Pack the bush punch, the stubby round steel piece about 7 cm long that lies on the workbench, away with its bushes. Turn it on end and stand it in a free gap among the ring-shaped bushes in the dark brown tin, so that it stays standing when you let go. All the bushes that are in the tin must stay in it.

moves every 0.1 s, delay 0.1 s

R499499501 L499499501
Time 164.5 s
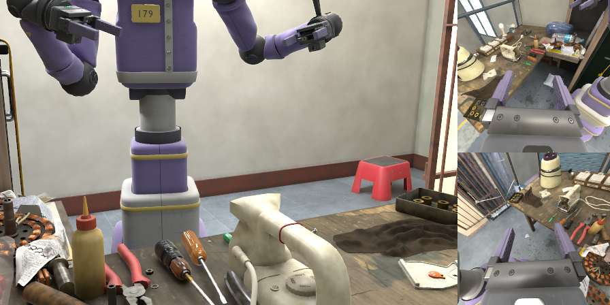C513 R447496479590531470466508406068e415520531 L541498534447519417420522556068e518505597

R499500500
R499501495498502501500
R498501487495504502500
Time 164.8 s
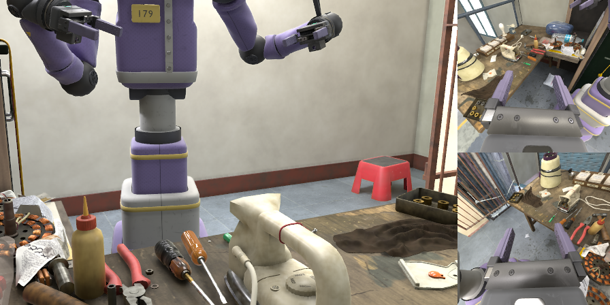C513 R447496478590531470466507406068e415520531 L541498534447519417420522556068e518505597

R498502478491506503500
R497505469488508506500
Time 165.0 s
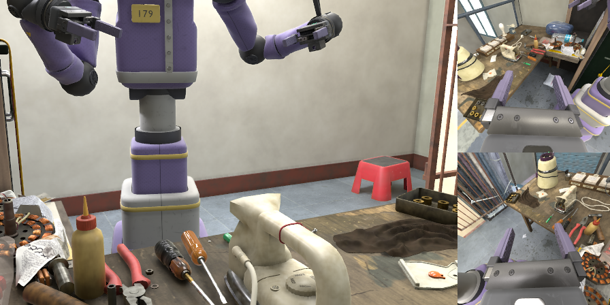C513 R447497474588531465463502407068e415520530 L541498534447519417420522556068e518505597

R495507461485510510500
R493509455481512515500
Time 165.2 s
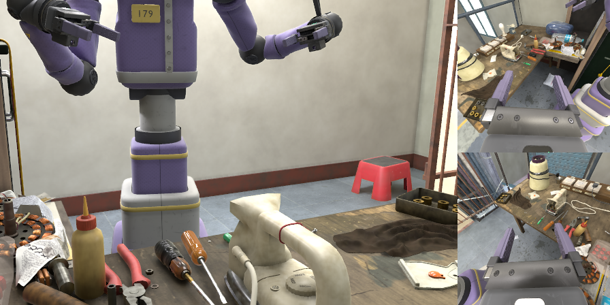C513 R446498466584533456457491410068e415519527 L541498534447519417420522556068e518505597

R490511450477513521500e504496488
R486512446474513528500e506495486
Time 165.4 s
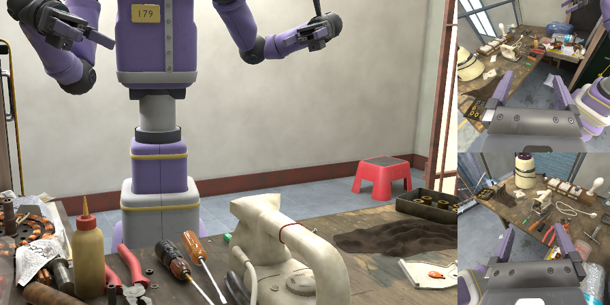C513 R445500456575535444452472417068e416518525 L541498534447519417420522556068e518505597

R483511444471513536500e505493485
R480509445469511545500e504492484
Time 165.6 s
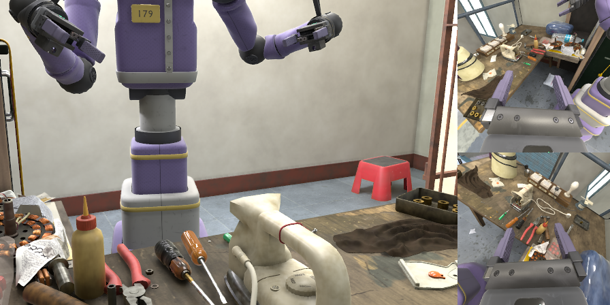C513 R442503443561539430454445430068e417517521 L541498534447519417420522556068e518505598

R479503448467509554500e504492483
R480494453466506562500e505491483
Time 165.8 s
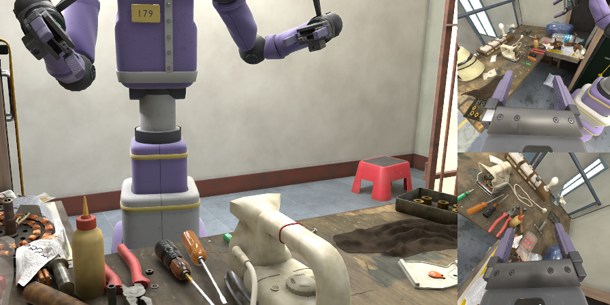C513 R437505431540539417476418449068e417515517 L541498534447519417420522556068e518505598

R485484458466503571500e505489483
R494474464466500578500e505488482
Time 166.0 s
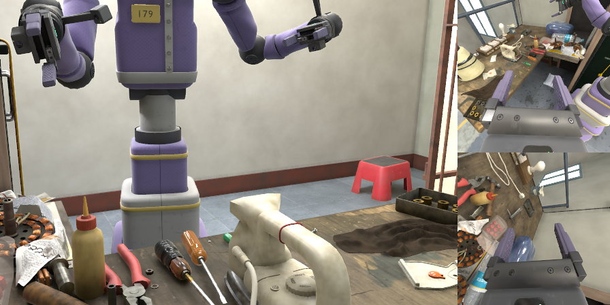C513 R433503421519532407519406472068e418512513 L541498534447519417420522556068e518505598

R507467471466497584500e505487483
R522464479466495589500e505487483
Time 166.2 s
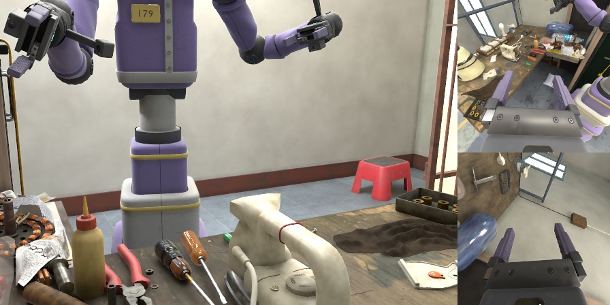C513 R433497413505515401572431493068e419510510 L541498534447519417420522556068e518505598

R538467487466493591500e504486484
R552476494466491592500e504485484
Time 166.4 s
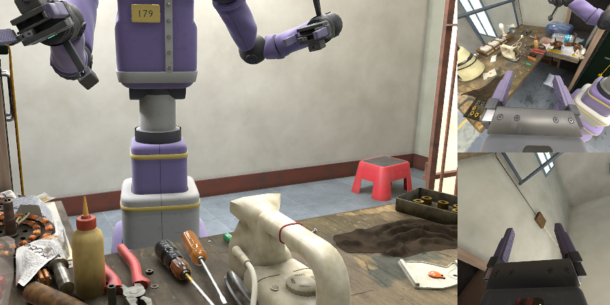C513 R439490408506494400599492507068e419507506 L541498534447519417420522556068e518505598

R560490501466489592500e504485485
R561507507466487589500e503485486
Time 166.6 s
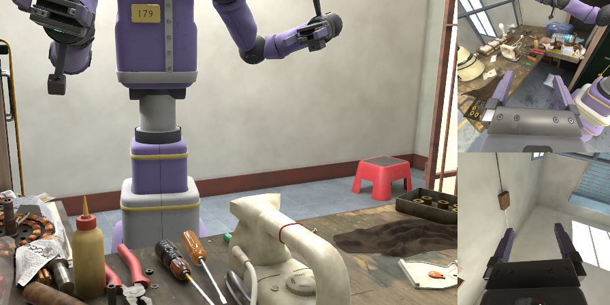C513 R452486407523480405580560507068e420504503 L541498534447519417420522556068e518505598

R556525512467484585500e503485487
R545540515469481580500e503485488
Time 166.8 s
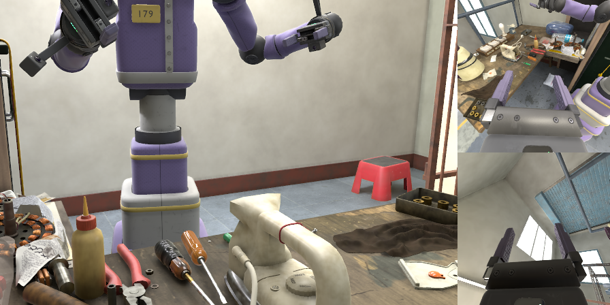C513 R465488408546481413525596492068e421501500 L541498534447519417420522556068e518505598

R532551515473479574500e503485489
R517555515476479568500e502486490
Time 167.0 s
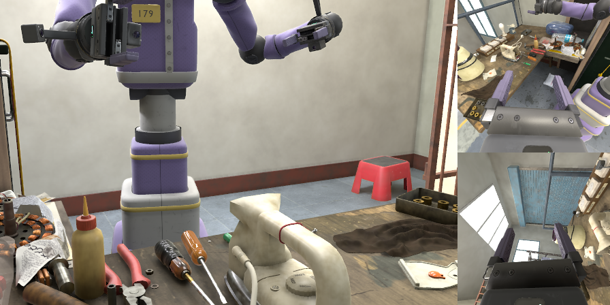C513 R474498411565497424470591471068e421498498 L541498534447519417420522556068e518505598

R502555514480479561500e502488491
R491550513485479552500e502489493
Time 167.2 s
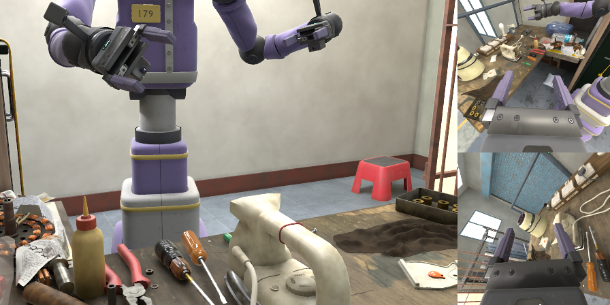C513 R477514414572526435433551446068e421496497 L541498534447519417420522556068e518505598

R484542511490482543500e502490493
R482532509493485535500e502491495
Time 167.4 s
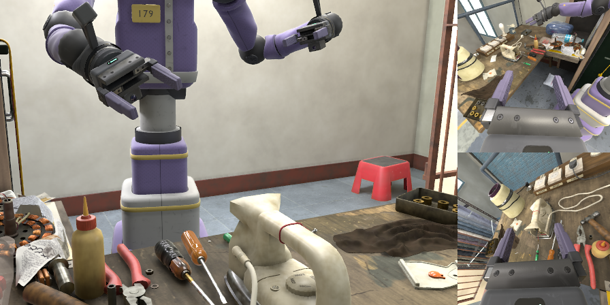C513 R475522416570541441429529436068e421494495 L541498534447519417420522556068e518505598

R483523507496488526500e503492496
R487515505498492517500
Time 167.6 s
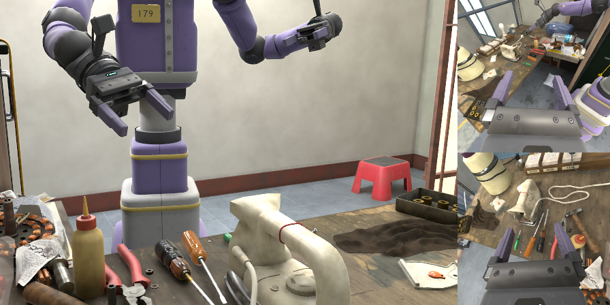C513 R471529417564555446431509428068e421492495 L541498534447519417420522556068e518505598

R493507504499496508500
R497501503
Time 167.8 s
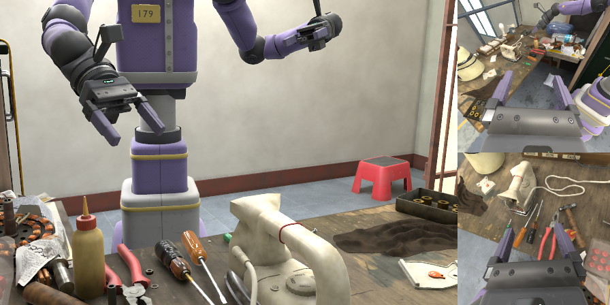C513 R469532418560561449435501424068e421492494 L541498534447519417420522556068e518505598

R498498502500500500500
R499498502
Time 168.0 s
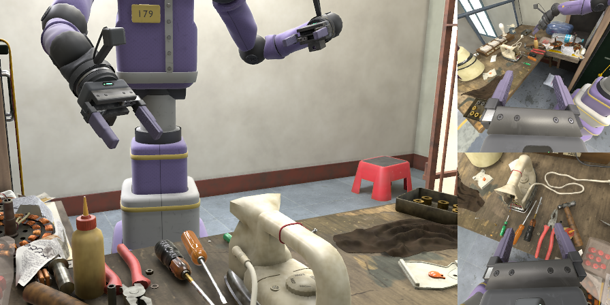C513 R469532418560562449435500424068e421492494 L541498534447519417420522556068e518505598

hold
hold
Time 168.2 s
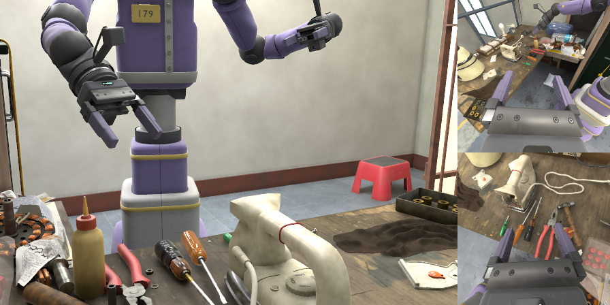C513 R469532418560562449435500424068e421492494 L541498534447519417420522556068e518505598

hold
L498500501
L498501501
R498498502e499504500 L499503501e501504498
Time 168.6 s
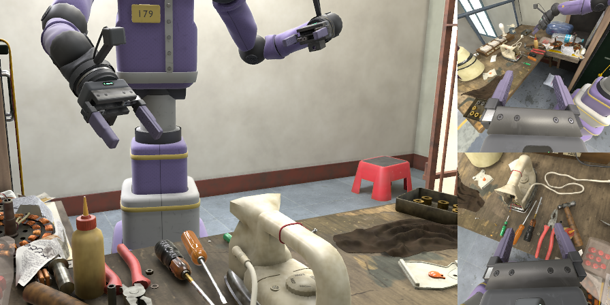C513 R469532418560562449435500424068e421492494 L541498534447519417420522556068e518505598

Re497507499 L499504501e502507498
R499498502 L499505501e502508498
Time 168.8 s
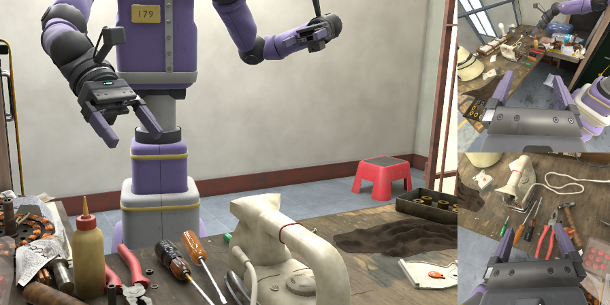C513 R469532418560562449435500424068e420494494 L541499534447519417420522556068e518507597

Re497507499 L499507500e501508498
Re497508498 L499508500e501509498
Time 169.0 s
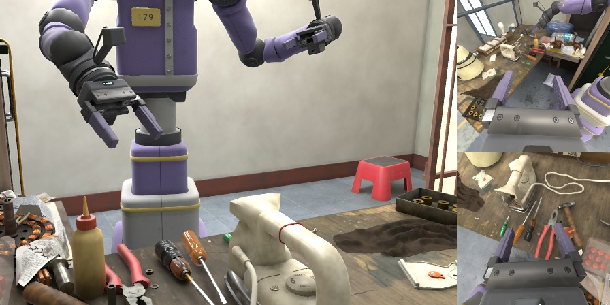C513 R469532418560562449435500424068e419496494 L541501534447519417420522556068e518508597

Re496509498 L499509501e501511498
Re496510497 L499511501e501513498
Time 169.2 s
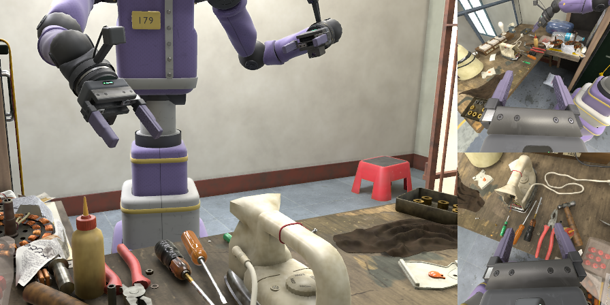C513 R469532418560562449435500424068e418498494 L541503534447519417420522556068e518511597

R498498501e496511497 L499512501e501514498
Re496512497 L499513501e501515498
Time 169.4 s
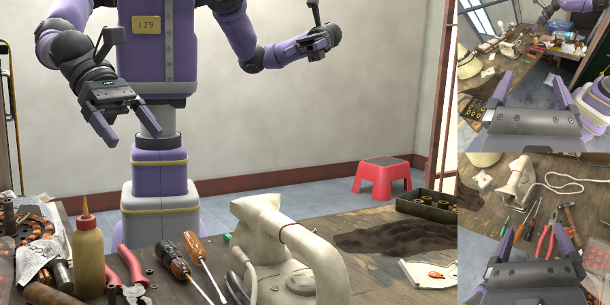C513 R469532418560562449435500424068e417501493 L541505534447519417420522556068e518514596

Re496513496 L498515501e501515498
Re496513496 L498516501e500516498
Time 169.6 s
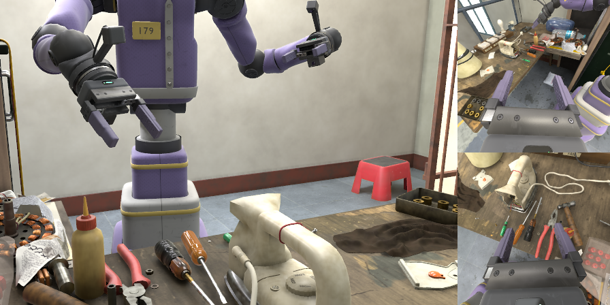C513 R469531418560562449435500424068e415504493 L541509534447519417420522556068e517517596

Re497513495 L499516501e501517498
R499498501e497514495 L499517501e501519498
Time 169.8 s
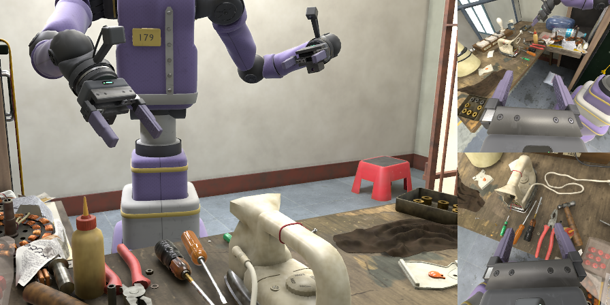C513 R469532418560562449435500424068e414507492 L541513534447519417420522556068e517521596

Re498514495 L499519501e501520497
Re498514494 L499519501e500520497
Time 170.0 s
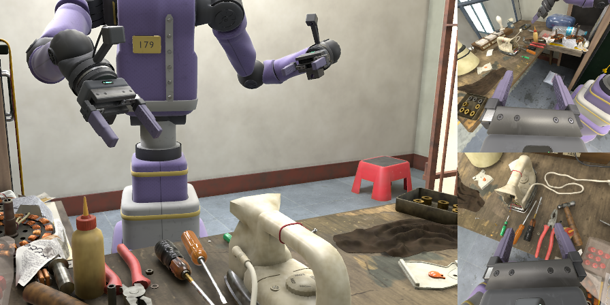C513 R469532418560562449435500424068e413510491 L541517534447519417420522556068e517525596

Re498514494 L499519501e501520498
Re499514494 L499520501e501521498
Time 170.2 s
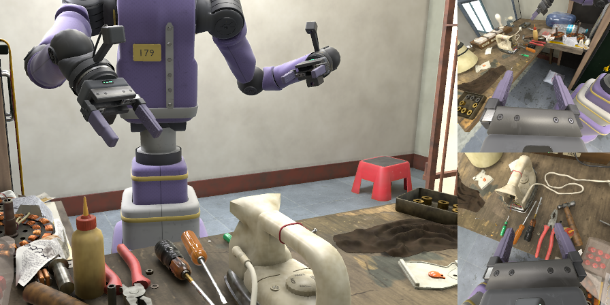C513 R469531418560562449435500424068e412514490 L541521534447519417420522556068e517530595

R499498501e499513493 L499521501e500521497
Re500513493 L499522500e500521497
